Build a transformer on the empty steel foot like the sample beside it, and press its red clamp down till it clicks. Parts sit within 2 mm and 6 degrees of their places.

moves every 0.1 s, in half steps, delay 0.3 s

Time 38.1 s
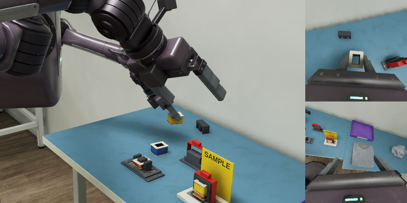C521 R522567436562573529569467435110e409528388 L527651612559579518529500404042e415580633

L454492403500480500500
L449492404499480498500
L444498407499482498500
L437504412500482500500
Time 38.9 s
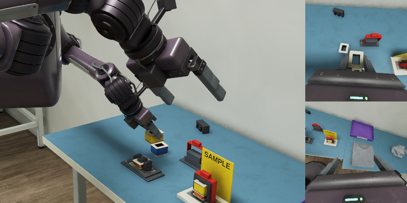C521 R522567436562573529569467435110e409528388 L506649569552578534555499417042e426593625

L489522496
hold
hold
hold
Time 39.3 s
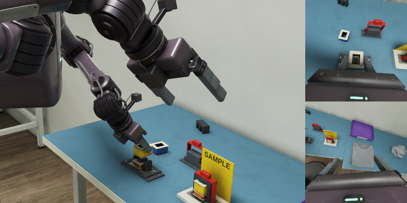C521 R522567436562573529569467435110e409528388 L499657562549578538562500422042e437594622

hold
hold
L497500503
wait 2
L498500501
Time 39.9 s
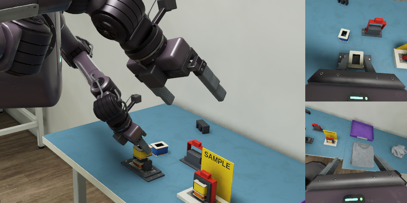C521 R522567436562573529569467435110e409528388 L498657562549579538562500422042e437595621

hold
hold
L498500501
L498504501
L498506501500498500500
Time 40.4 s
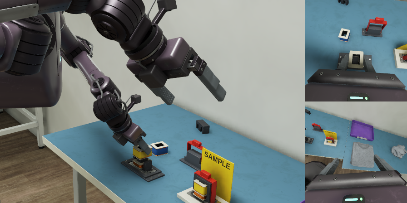C521 R522567436562573529569467435110e409528388 L498657562549579538562500422042e437595622

L500506500
L500506500
L498506501
L498506501
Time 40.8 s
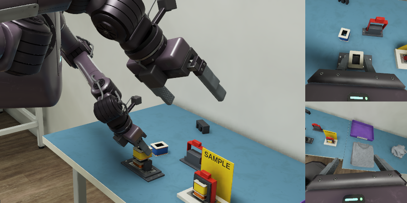C521 R522567436562573529569467435110e409528388 L499659562548579539563500422042e437595621

L498506501
L498506501
L496504501
L496504501
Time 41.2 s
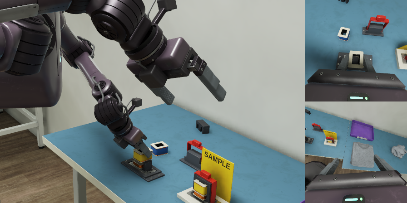C521 R522567436562573529569467435110e409528388 L499660562548579539563500422042e438595621

L498504501
L500504500
hold
hold
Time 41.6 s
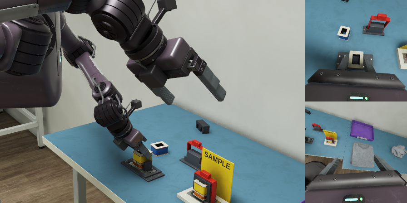C521 R522567436562573529569467435110e409528388 L499661562548579539563500422042e439594621

L496500501500500500518
hold
L498500501
L498500501
hold
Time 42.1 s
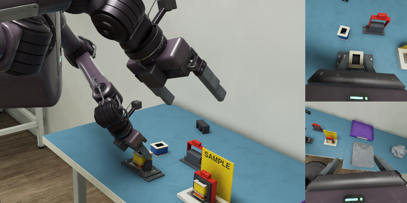C521 R522567436562573529569467435110e409528388 L499662562548579539563500422042e440594621

hold
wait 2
L493486498
L491470495
L496454498500502500500
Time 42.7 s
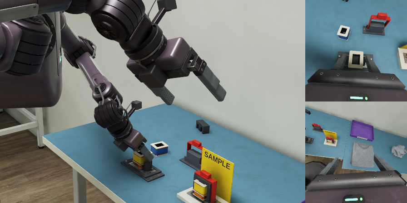C521 R522567436562573529569467435110e409528388 L499662562548579539563500422060e440595621

L509446508502504499529
L534456532502506499500
L559474555502508499500
L570488572500510497500
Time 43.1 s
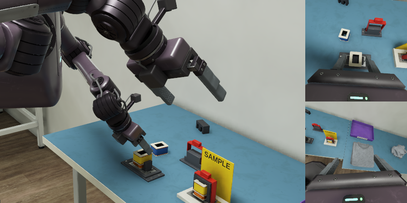C521 R522567436562573529569467435110e409528388 L498655562548579538562500421060e436596621

L573496579500510497500
L569500583502510499500
L563500586500512497500
L558502589500512497500
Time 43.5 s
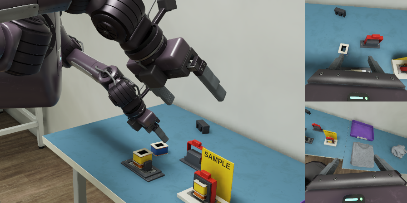C521 R522567436562573529569467435110e409528388 L512650574552578536557500418083e428595623

L555502592500510497500
L552502594500510497500
L549504594502510499500e506484513
L545504595502510499500e507484512
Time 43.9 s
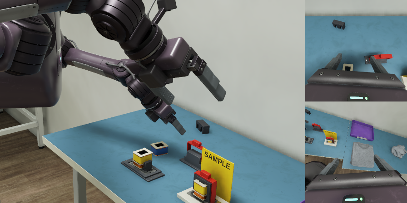C521 R522567436562573529569467435110e409528388 L526651593555577531549500413089e421596623

L541504596500510497500e509482514
L536508597500512497500
L536514597502512499500
L539526587502510499500
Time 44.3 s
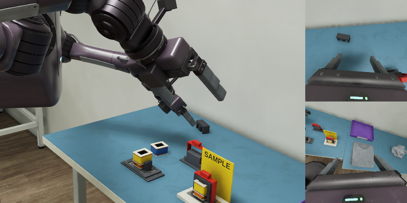C521 R522567436562573529569467435110e409528388 L537652614558576528542500409089e423592626

L537536570500508497500
L530534543500506497500
L520524517502504499500
L507512502
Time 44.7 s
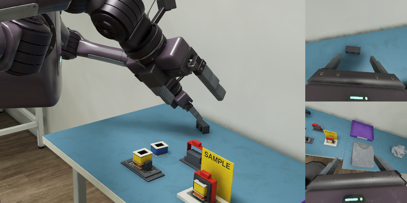C521 R522567436562573529569467435110e409528388 L546657635561576523535500406089e427589627

hold
hold
hold
L504508502
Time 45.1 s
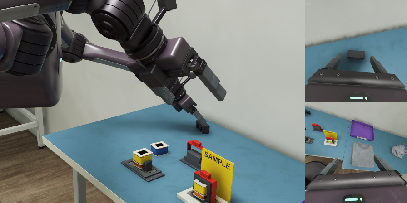C521 R522567436562573529569467435110e409528388 L550661639562575521532500405089e432591625

L511520504
L518532506
L524540506
L521534506
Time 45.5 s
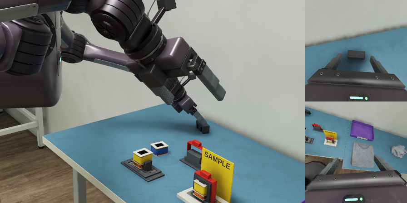C521 R522567436562573529569467435110e409528388 L551663639562575522532500405089e432592625

L513522503
L504508502
hold
hold
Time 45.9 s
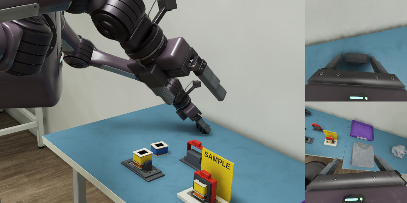C521 R522567436562573529569467435110e409528388 L556671641562575522532500405089e439595621

L497498500500500500469
hold
hold
hold
hold
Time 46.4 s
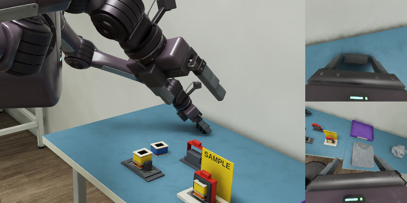C521 R522567436562573529569467435110e409528388 L556671641562575522532500405089e440595620

hold
hold
hold
L497482500499498498490
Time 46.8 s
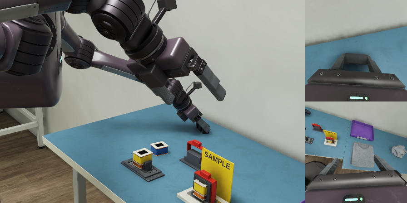C521 R522567436562573529569467435110e409528388 L556672641562575522532501405065e440595620

L496466495
L492444475500498500500
L483432452500494500500
L473440426500492500500e469502507
L465456410500490500500
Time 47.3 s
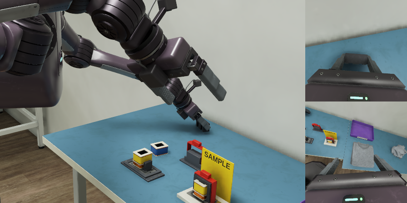C521 R522567436562573529569467435110e409528388 L556668640562575522533500406065e439595621

L459468404500490500500
L455474405500490500500
L449478404500490500500
L445480405500490500500
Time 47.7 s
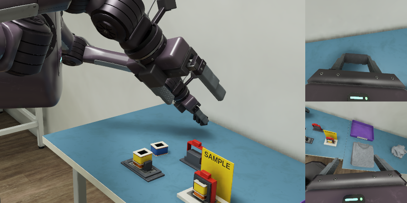C521 R522567436562573529569467435110e409528388 L551656626561575525538500408065e431594624

L440480409500490500500
L437480412500490500500
L434480414500490500500
L431482414500490500500
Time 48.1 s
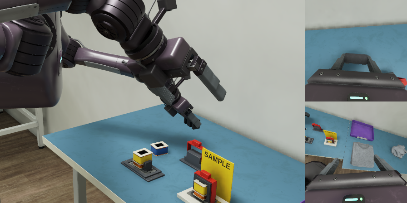C521 R522567436562573529569467435110e409528388 L540651605559575530545500411065e427596623

L430482418500492500500
L425484422500492500500
L422488424500490500500
L419496430500490500500
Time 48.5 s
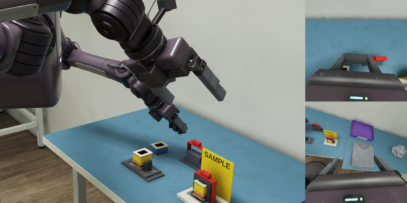C521 R522567436562573529569467435110e409528388 L525647586556575534552500415065e425597622

L425512440500490500500
L435530453500492500500
L459536472498494501500e535500489
L481532490498496501500e522500492
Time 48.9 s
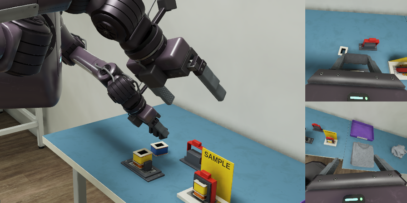C521 R522567436562573529569467435110e409528388 L508645569554575538558500418065e432593624

L493520498e509502495
Le503502497
hold
hold
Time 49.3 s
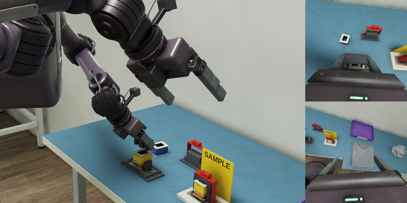C521 R522567436562573529569467435110e409528388 L499652562551575541562500422065e440593622

L498500501
L498504501502502499500
L498508501502504499500
L497510500
L497508500500502500500
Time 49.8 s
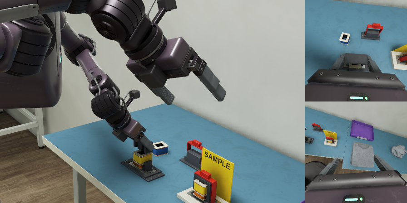C521 R522567436562573529569467435110e409528388 L499653562551576541562500422065e440593622

L497506500
L497506500
L497504500
L498506501
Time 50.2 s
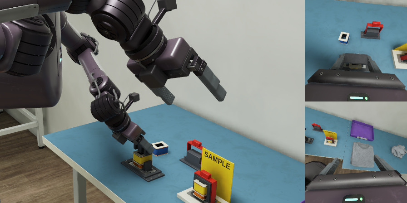C521 R522567436562573529569467435110e409528388 L499655562552575540560500420065e442592622

L498510501
L498498501
hold
hold
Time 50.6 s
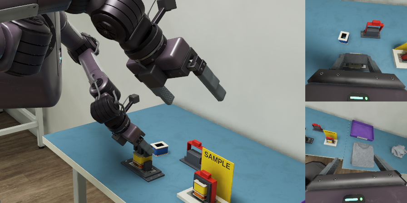C521 R522567436562573529569467435110e409528388 L499656562552575540560501420065e443592622

hold
hold
hold
L497494503
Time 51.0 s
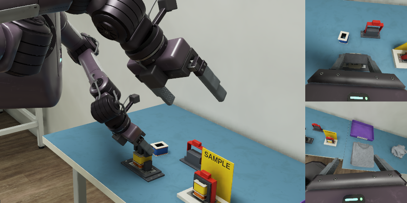C521 R522567436562573529569467435110e410528388 L499656562552575540560501420065e442592622

L497490503
hold
L497496500
hold
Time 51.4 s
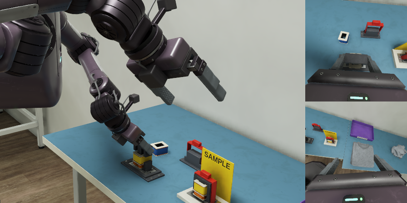C521 R522567436562573529569467435110e409528388 L499656562552575540560501420065e442592622

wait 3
L496500501
L497504503
L498504501
L498504501
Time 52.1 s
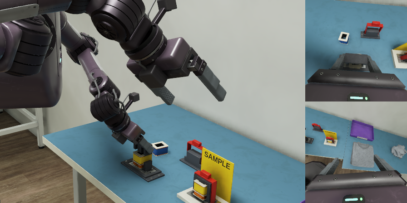C521 R522567436562573529569467435110e409528388 L499655562552575540560500420065e442592622

L497506500
L498506501
L498508501
L497510500
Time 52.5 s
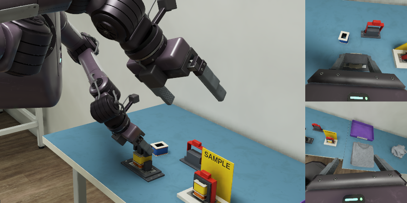C521 R522567436562573529569467435110e409528388 L499656562552575540560501420065e442592622

L497508500
L498508501
L498510501
L498508501
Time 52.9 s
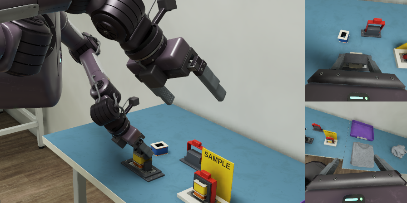C521 R522567436562573529569467435110e409528388 L499658562552575540560501420065e444591622

L498508501
hold
hold
hold
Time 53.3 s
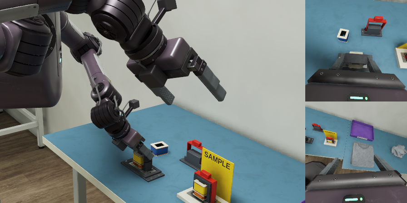C521 R522567436562573529569467435110e409528388 L499661562552575540560500420065e445591621

L496500501500500500518
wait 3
L498500501
hold
L498498501
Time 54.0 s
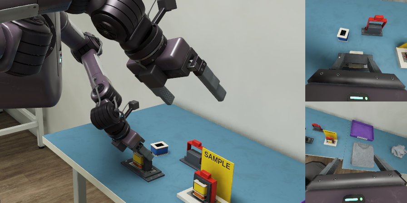C521 R522567436562573529569467435110e409528388 L499661562552575540560500420065e445591621

hold
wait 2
L493488498
L491476495
L496462493
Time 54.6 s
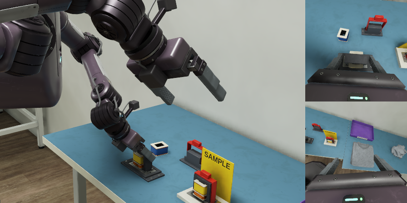C521 R522567436562573529569467435110e409528388 L499661562552575540560501420083e445591621

L509452492
L538458502498500501500
L567466509498500501471
L585474515498498501500
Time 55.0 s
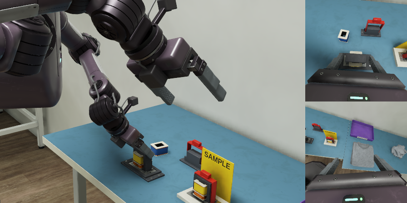C521 R522567436562573529569467435110e409528388 L498656561552575540560501420083e443592621

L592476517497498500500
L592478517497500500500
L591482519498500501500
L585492521498498501500
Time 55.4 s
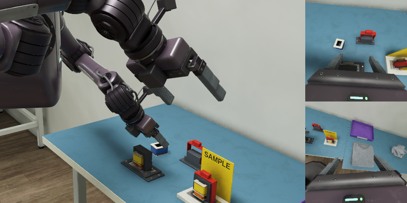C521 R522567436562573529569467435110e410528388 L511648562551576539561501421083e438599617

L575504521497500500500
L551512518
L525514511499500498500
L508508506
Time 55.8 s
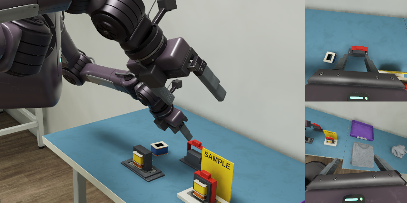C521 R522567436562573529569467435110e409528388 L529645565549578539561501421054e440607608

hold
L498498501500500500500
hold
L497500500
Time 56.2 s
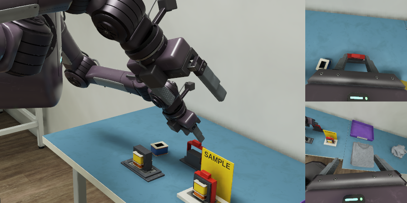C521 R522567436562573529569467435110e409528388 L539648569549578538562500421054e443607606

hold
L501504504
L504510507
L508520509
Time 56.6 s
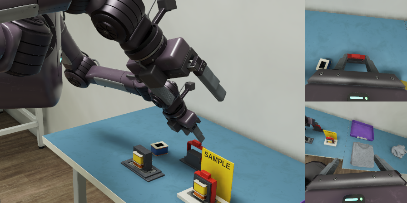C521 R522567436562573529569467435110e409528388 L539648568549578538562500421054e443607605

L511526514
L510522512
L506514508
L501506504
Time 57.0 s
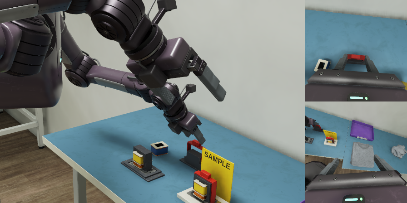C521 R522567436562573529569467435110e409528388 L540651569549578538562500421054e444606606

hold
hold
L497498500498500501464
hold
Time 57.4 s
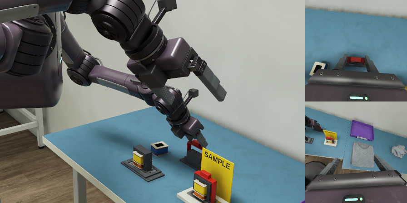C521 R522567436562573529569467435110e409528388 L542655571549578538562500421054e445606606

L498500501
hold
hold
hold
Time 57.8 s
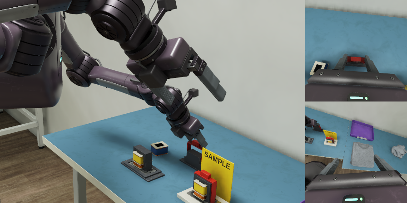C521 R522567436562573529569467435110e409528388 L542655571548579538562500421054e444606606

hold
hold
hold
hold
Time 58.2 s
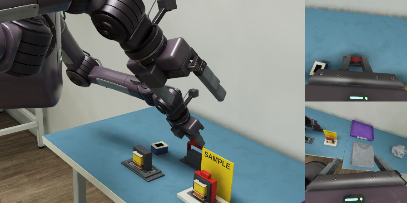C521 R522567436562573529569467435110e409528388 L542655571548579538562500421031e445606606

L498484501
L498468501
L497452500
L494440499
L485434491
L472438482502500499500
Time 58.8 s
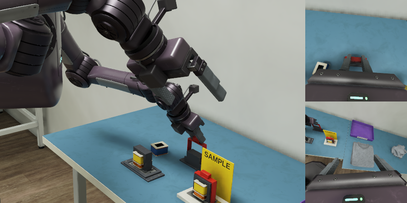C521 R522567436562573529569467435110e409528388 L542650571548579538562500421031e444607605

L448452468e486506499
L424466462e476502509
L407476466e467498517
L400478473500502500500e462494523
